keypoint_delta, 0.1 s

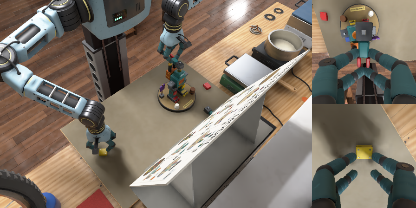R -189 889 436, 0 100 0, -100 0 -4, 26, tips 19 -21 131, 19 21 131, -19 21 131, -19 -21 131. L 71 688 722, 0 100 0, -79 0 -62, 11, tips 19 13 130, 19 -14 131, -19 -4 127, -19 5 127. Base. Camera 1796, 2 81 58, 100 -2 0

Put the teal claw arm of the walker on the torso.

R500500500504500500495500500i500500500m500500500r500500500 L508500487515500500483500498t500476487i499538474m500526481r500473481 B500500500
